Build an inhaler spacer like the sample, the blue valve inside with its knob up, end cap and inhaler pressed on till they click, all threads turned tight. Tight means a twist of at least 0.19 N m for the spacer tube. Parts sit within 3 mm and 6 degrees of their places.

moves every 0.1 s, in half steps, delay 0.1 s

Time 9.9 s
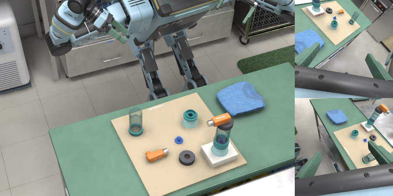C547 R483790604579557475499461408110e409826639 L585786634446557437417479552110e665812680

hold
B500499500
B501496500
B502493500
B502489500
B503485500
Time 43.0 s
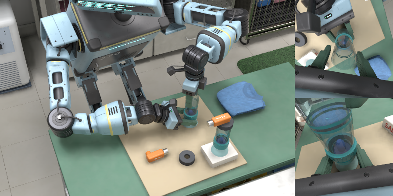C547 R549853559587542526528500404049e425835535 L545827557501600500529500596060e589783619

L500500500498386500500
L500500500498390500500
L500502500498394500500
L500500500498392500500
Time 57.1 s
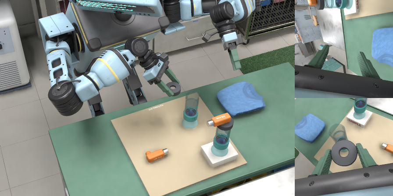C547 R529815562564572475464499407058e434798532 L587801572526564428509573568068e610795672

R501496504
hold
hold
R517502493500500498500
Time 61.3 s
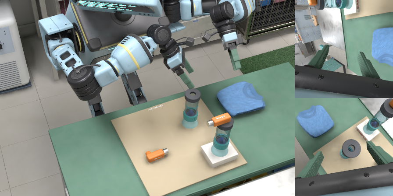C547 R543810564553582480507472404104e448787538 L587801572526564428509573568068e610795672

R455556426470428538500
R453562422474424539500
R453560424476422539500
R453560424480422537500
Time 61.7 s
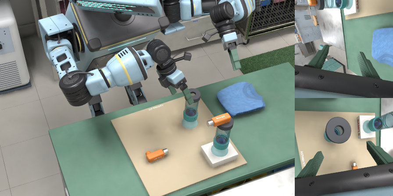C547 R534820550540591486556464425104e442791535 L586801572526564428509573568068e610795672

R455558426485422534500
R455558426487420532500
R455554426491418531500
R454554428494420529500
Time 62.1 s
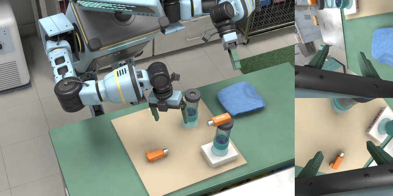C547 R523834532520598494596480483104e437797533 L587801572526564428509573568068e610795672

R458552433498426526500
R463546440501432522500
R470534455502448516500
R480522471502464510500
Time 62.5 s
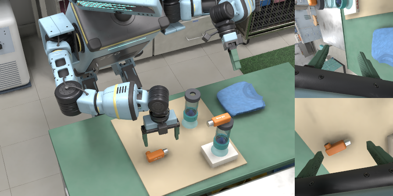C547 R515844519505600499595495530104e437800533 L587801572526564428509573568068e610795672

R490510484501482506500
hold
hold
hold
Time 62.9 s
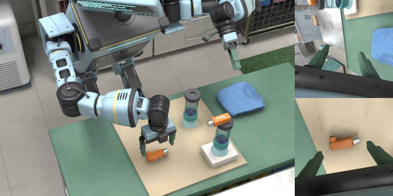C547 R513847515500600501589500545104e438801533 L587801572526564428509573568068e610795672

R502516502
R501534504
R502544502
R500540500
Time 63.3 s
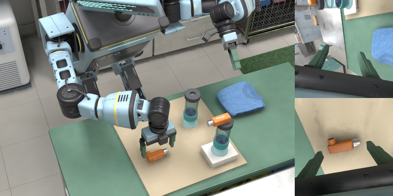C547 R513852516500600501589500545104e438803533 L587801572526564428509573568068e610795672

R500536500
R500528502
R500516502
R500506500
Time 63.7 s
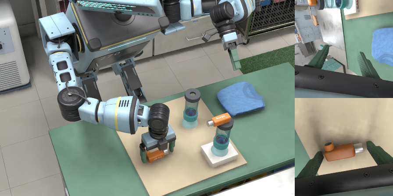C547 R513858516500600501589500545104e438807533 L587801572526564428509573568068e610795672

hold
R500500500500500500476
hold
hold
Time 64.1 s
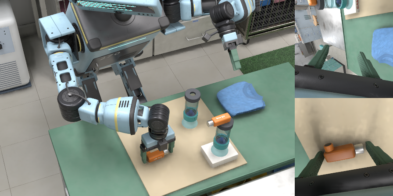C547 R513859516500600501589500545086e438807533 L587801572526564428509573568068e610795672

hold
hold
hold
R502478502500506498500
R501456508503518494500
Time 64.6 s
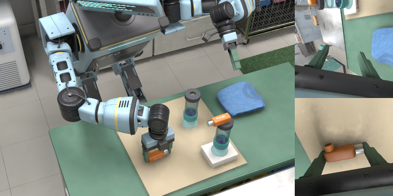C547 R513859516500600501590500544083e438807533 L587801572526564428509573568068e610795672

R502454527512552486500
R504462543523584479500
R502468551532598478500
R504468551537602481500e447508492
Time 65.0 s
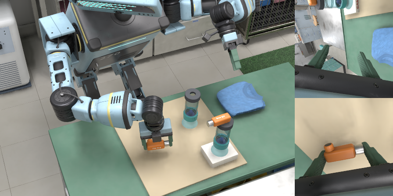C547 R513849522514599509599486500083e432806531 L587801572526564428509573568068e610795672

R506468552543602484500e448508494
R509464550548598487500e456510495
R511464548554596492500
R513464547559594495500
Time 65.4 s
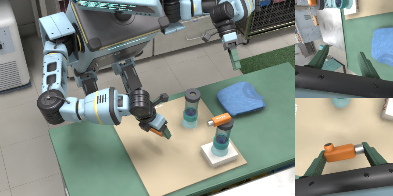C547 R515842533535591522570490429083e421808530 L587801572526564428509573568068e610795672

R517464547565590498500
R519462547569586500500
R521462546574580505500e478508501
R526460544580576506500e480506501
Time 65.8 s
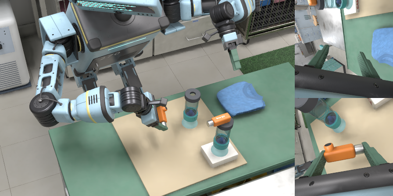C547 R519833545556575535504540409083e414811530 L587801572526564428509573568068e610795672

R526460542584572509500
R524460542587568513500
R524460542591562516500
R524458542593556516500
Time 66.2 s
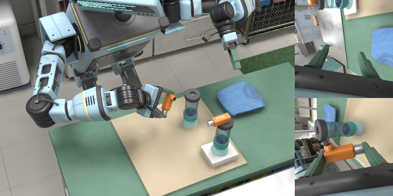C547 R524825553569557544465580451083e411812530 L587801572526564428509573568068e610795672

R524458542596550519500
R524460542598544519500
R527462536600538521500e502504500
R530464529602530522500e510502500
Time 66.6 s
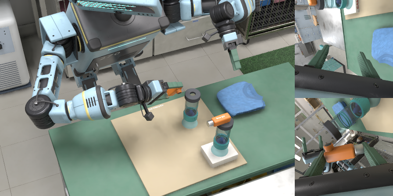C547 R529816562580534550448581529083e410815530 L587801572526564428509573568068e610795672

R536466518604524522500e522518501
R542474504602518524500
R543482494592510522500
R537488494576504518500
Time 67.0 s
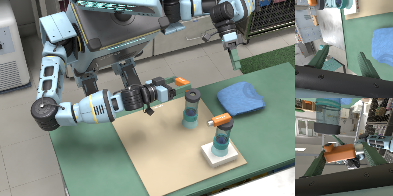C547 R537809565585509553447526581083e414818530 L587801572526564428509573568068e610795672

R523492495545502509500
hold
hold
hold
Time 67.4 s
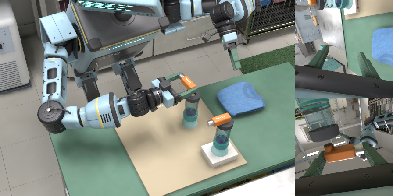C547 R541808564585499553447499585083e419823531 L587801572526564428509573568068e610795672

R507510505
R515518510496500501500
R513520508
R506518503
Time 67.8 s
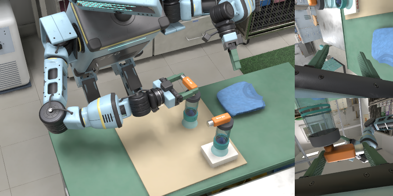C547 R544811565585501553447501585083e421823532 L587801572526564428509573568068e610795672

R500518500
R500516500
R500514500
R500512500
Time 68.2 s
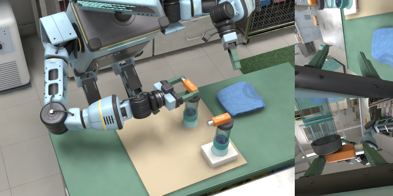C547 R544814565585501553447501585083e421825532 L587801572526564428509573568068e610795672

hold
hold
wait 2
R500504498498500502517
hold
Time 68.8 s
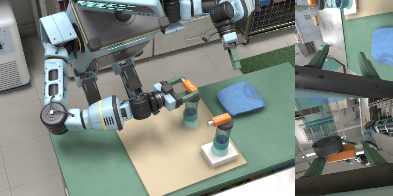C547 R544814565585500553447501585083e421826532 L586801572526564428509573568068e610795672

hold
R500498500
hold
hold
